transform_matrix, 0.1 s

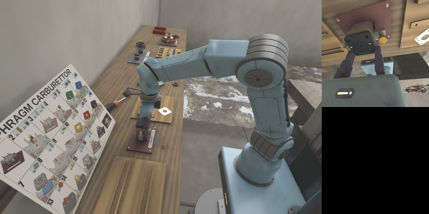R 533 -20 100, 0 -1 -100, 0 -100 1, 50. Camera 451 539 579, 5 -80 -60, -99 -13 8
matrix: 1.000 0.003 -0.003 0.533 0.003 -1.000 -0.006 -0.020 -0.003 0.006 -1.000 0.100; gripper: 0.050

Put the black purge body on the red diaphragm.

matrix: 1.000 0.002 -0.002 0.534 0.002 -1.000 -0.006 -0.019 -0.002 0.006 -1.000 0.099; gripper: 0.045
